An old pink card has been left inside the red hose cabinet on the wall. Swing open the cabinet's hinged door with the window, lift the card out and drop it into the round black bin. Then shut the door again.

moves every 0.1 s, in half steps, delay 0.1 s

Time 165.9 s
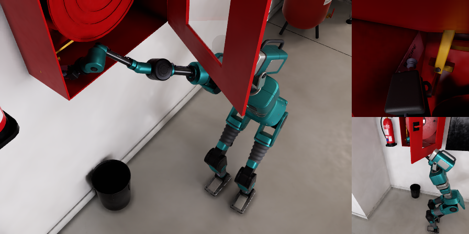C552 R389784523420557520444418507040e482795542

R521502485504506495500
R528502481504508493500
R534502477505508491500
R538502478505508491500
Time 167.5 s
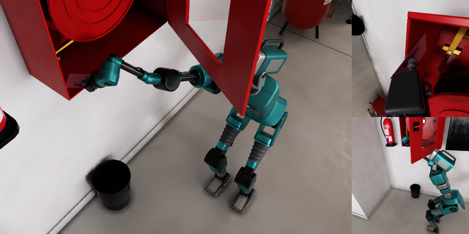C552 R412785510435566538432427509000e490796527

hold
hold
hold
R506496495
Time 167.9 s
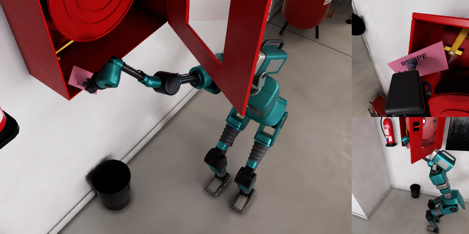C552 R412786509435566538432428509000e490799526

R516490488499498502500
R530482476501498504500
R542482464501498504500e518508476
R555498449501498504500e519528464
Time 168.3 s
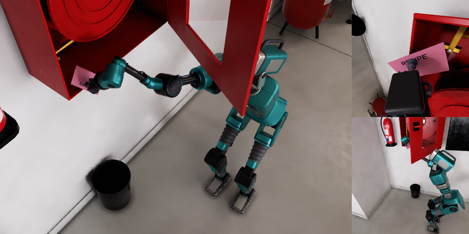C552 R416784507434565538433426509000e492800523

R560522439e534548450
R548554443e542564442
R532582457501502498500
R511598476501504496500e525582466
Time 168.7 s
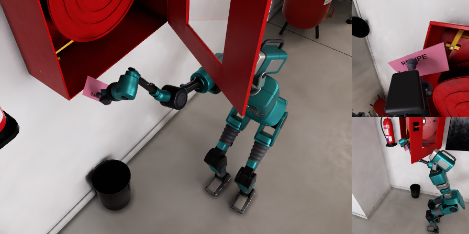C552 R428788495432563537435425508000e499809512

R494602492502504494500
R483602501502502494500
R477602506501502496500
R474604509501502496500
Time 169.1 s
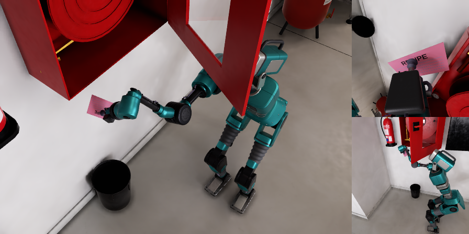C552 R427810492435565539432427508000e503827507

R473602513502500494500
R472600517
R473600521501500498500e492562519
R473600521501500498500e493560525
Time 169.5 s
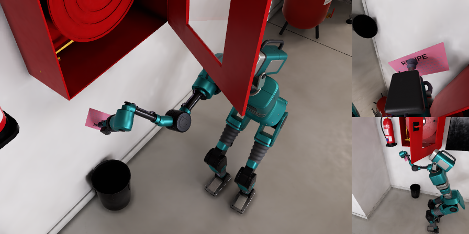C552 R421833495437566540430429508000e503842509

R472600523499498498500
R474600524
R476598526499498498500
R477598529
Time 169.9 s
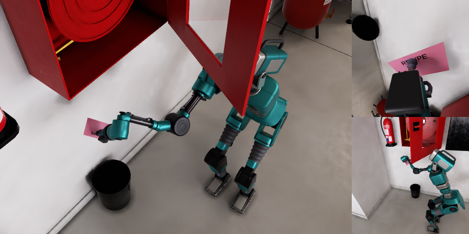C552 R415856500438567540429430508000e502854514

R477598529498496499500
R477598529
R478598531498496501500e497546537
R480598534498494501500e499546539
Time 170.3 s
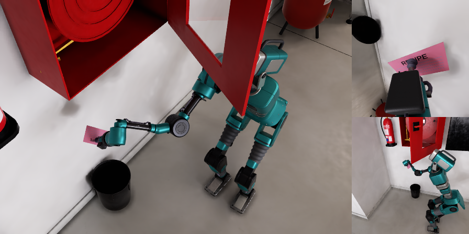C552 R410877506438568538428431507000e502864520

R482598534498494501500e499540537
R483598535495494503500e499536537
R485598537495492503500e499534539
R487596538495492503500e498530541
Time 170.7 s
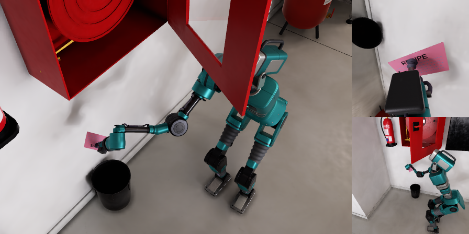C552 R406900514435568534429430505000e502873529

R489596538495492503500e496528543
R490596541495492503500
R491596543494490505500
R495596544493490504500
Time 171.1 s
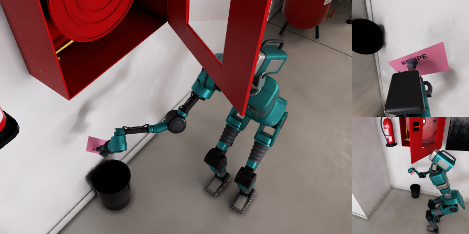C552 R403921523432568528430428504000e500879538

R499594546491488503500
R504590549490488505500
R508584550490488505500
R510572545493488504500
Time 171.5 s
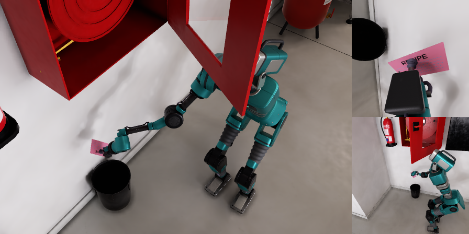C552 R403942533427566518433426503000e498882548

R511556539493490502500
R510538528494492500500
R508522517496494501500
hold
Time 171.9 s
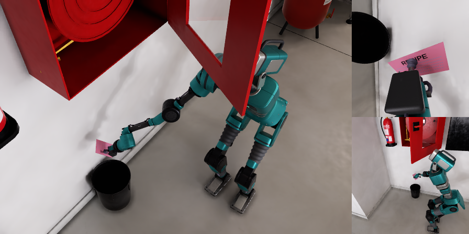C552 R405955542425566509434425502000e495882557

hold
R500500500
hold
R500502500
R500510500e496504499
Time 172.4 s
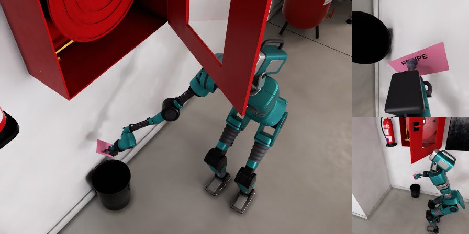C552 R406956543425565508435424502000e495882558

R501522502e503522497
R501534502e508540494
R500544500502500501500e498538493
R498552499e479524494
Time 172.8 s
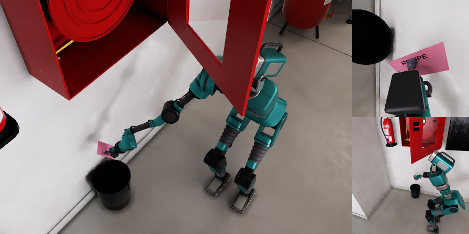C552 R406962543425566508434425501000e495886558

R498550499e485530495
R499546498e497542495
R500542500e509552497
R500540500e511552497
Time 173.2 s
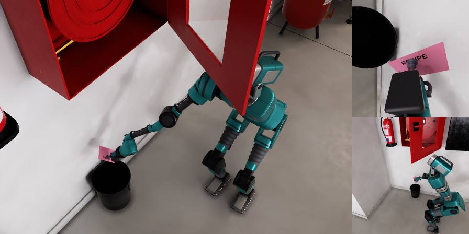C552 R406973543425565508435424501000e493894557

R500540500e507548496
R498538499e506546495
R499540498e501544496
R501542498e503544497
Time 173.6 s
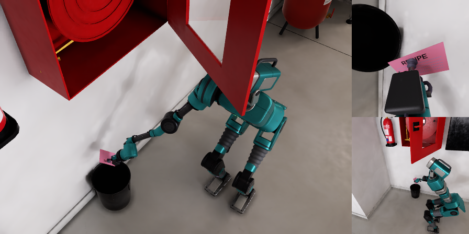C552 R406982543425565508434424501000e495905556

R500540500e506548495
R498538499e510550495
R498536499e514556494
R499530498e525564493
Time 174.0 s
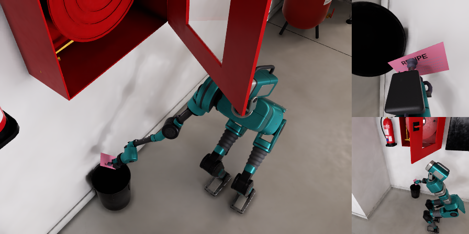C552 R406991543425565508435424501000e496916555

R499516498498500501500e523550494
hold
R500498500
hold
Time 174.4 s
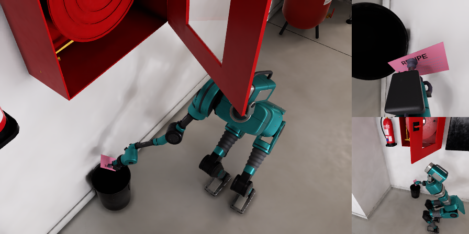C552 R405993542424565508435424502000e500926553

hold
hold
R500502500500500500530
hold
hold
